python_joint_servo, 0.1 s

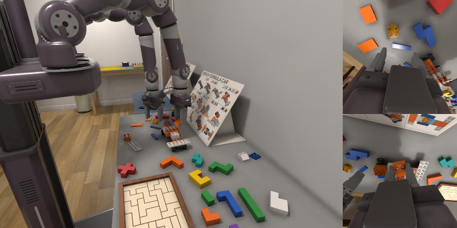R joints -14 56 25 81 0 19 4, 461 -90 99, -1 0 -100, 17 -99 0, 30. L joints -17 57 28 90 1 5 51, 394 88 62, -1 0 -100, 57 -82 -1, 71. Torso joints 846. Base. Camera 91 -806 447, 38 85 -37, 91 -42 -3
right.servo_j([-0.241, 0.978, 0.428, 1.418, 0.005, 0.323, 0.069])
right.gripper.move(0.030)
left.servo_j([-0.294, 0.996, 0.497, 1.572, 0.011, 0.088, 0.890])
left.gripper.move(0.071)
torso.move(0.846)
base.move(0.000, 0.000, 0.000)

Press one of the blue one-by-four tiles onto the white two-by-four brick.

right.servo_j([-0.214, 0.943, 0.456, 1.466, -0.002, 0.283, -0.231])
right.gripper.move(0.000)
left.servo_j([-0.290, 1.060, 0.482, 1.501, 0.016, 0.097, 0.880])
left.gripper.move(0.077)
